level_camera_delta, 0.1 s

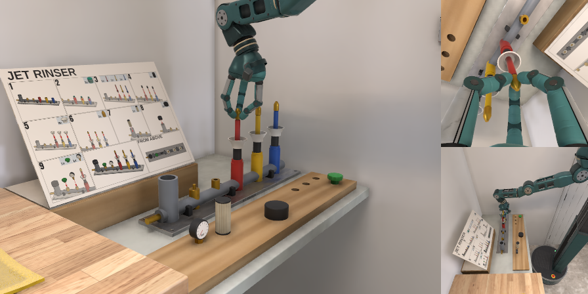R 47 184 1072, -17 98 11, -82 -21 53, 10, tips 0 -12 151, 12 7 151, -12 7 152. Base. Camera 382, 0 25 97, 100 0 0

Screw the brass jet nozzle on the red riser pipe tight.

R500498501500500500490t500512494i482490488m517490489 B500500500
